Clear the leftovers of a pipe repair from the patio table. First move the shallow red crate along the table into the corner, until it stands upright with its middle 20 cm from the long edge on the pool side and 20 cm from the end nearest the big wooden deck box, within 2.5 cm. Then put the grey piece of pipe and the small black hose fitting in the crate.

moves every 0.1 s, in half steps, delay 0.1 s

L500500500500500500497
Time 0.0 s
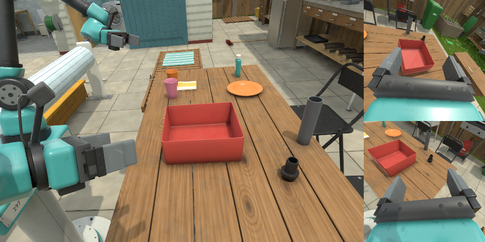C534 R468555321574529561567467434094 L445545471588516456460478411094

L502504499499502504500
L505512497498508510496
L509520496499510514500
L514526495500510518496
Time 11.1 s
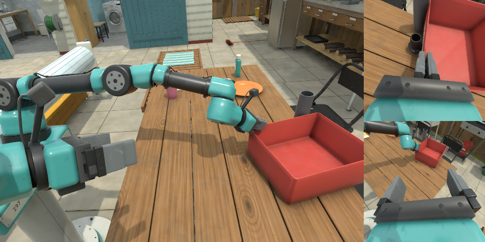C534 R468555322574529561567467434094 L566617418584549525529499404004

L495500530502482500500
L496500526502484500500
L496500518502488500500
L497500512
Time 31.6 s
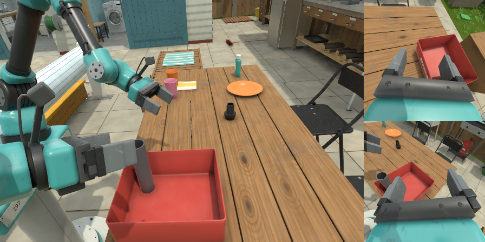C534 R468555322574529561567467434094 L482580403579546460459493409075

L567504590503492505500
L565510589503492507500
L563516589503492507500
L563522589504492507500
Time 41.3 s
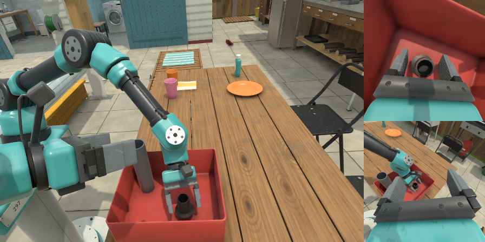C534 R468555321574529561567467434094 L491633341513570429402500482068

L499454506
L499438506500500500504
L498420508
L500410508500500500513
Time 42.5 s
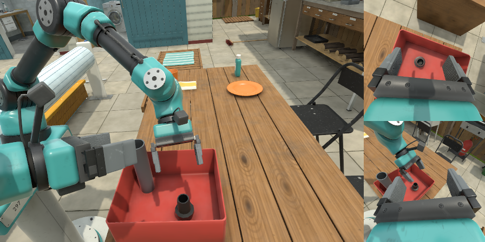C534 R468555321574529561567467434094 L490593344513570429402500482094

hold
hold
hold
hold
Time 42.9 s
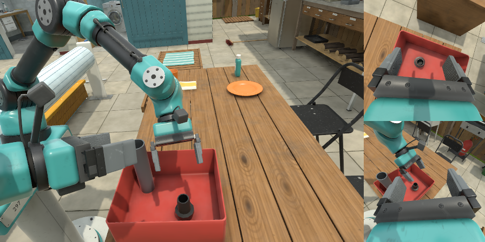C534 R468555321574529561567467434094 L490593344512570429402500482094

hold
hold
hold
hold
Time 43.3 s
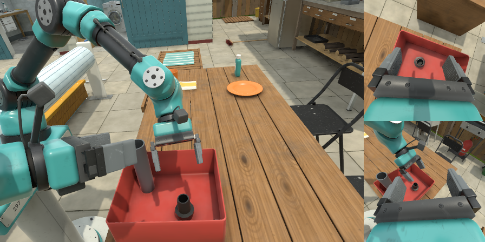C534 R468555321574529561567467434094 L490593344512570429402500482094

done
